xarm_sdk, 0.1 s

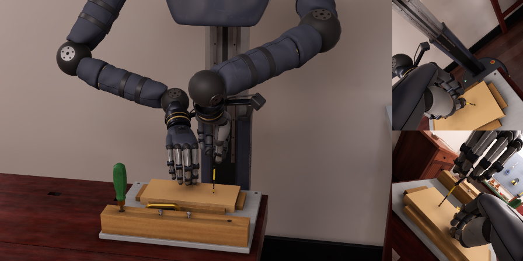R 431 -1 37, 36 14 -92, 87 32 38, 0, tips 15 40 123, 21 55 125, 4 55 125, -12 56 122, -27 58 110. L 468 73 121, -4 -3 -100, 100 0 -4, 4, tips 15 -38 125, 21 -57 126, 4 -57 125, -13 -58 121, -28 -59 109. Base. Camera 1688 273 652, -91 -19 -36, -20 98 -1
right.set_servo_cartesian([430.9, -1.4, 36.6, 157.4, -0.3, 110.3])
right.set_gripper_position(1)
right.move_thumb(15.3, 40.0, 123.4)
right.move_index(20.9, 55.3, 125.3)
right.move_middle(4.3, 54.9, 124.8)
right.move_ring(-12.4, 56.0, 121.6)
right.move_little(-27.5, 57.7, 109.6)
left.set_servo_cartesian([468.1, 73.0, 120.7, -177.5, 1.8, 90.2])
left.set_gripper_position(37)
left.move_thumb(15.0, -37.7, 124.9)
left.move_index(20.5, -56.9, 125.7)
left.move_middle(4.4, -56.8, 125.3)
left.move_ring(-12.9, -57.8, 121.5)
left.move_little(-27.6, -58.9, 109.5)
base.move(0.0, 0.0, 0.0)

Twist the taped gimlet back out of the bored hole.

right.set_servo_cartesian([430.2, -3.0, 29.3, 157.9, -0.1, 110.2])
right.set_gripper_position(146)
right.move_thumb(14.2, 23.5, 127.1)
right.move_index(20.8, 55.0, 125.3)
right.move_middle(4.1, 54.4, 124.6)
right.move_ring(-12.5, 56.2, 121.7)
right.move_little(-27.5, 58.2, 109.7)
left.set_servo_cartesian([468.5, 72.4, 120.3, -177.5, 1.8, 91.2])
left.set_gripper_position(5)
left.move_thumb(15.0, -41.9, 124.8)
left.move_index(20.5, -51.0, 125.7)
left.move_middle(4.4, -51.8, 125.3)
left.move_ring(-12.9, -53.0, 121.4)
left.move_little(-27.6, -53.5, 109.4)
